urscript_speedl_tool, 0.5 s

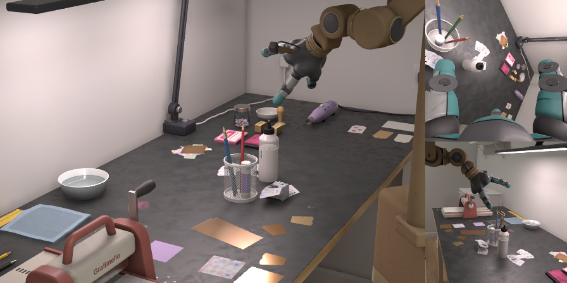R 176 419 1657, -47 71 52, 31 -43 85, 133, tips 0 -80 120, 70 40 119, -67 39 121. Camera 1462, 0 33 94, 100 1 0

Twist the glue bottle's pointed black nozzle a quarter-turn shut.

halt
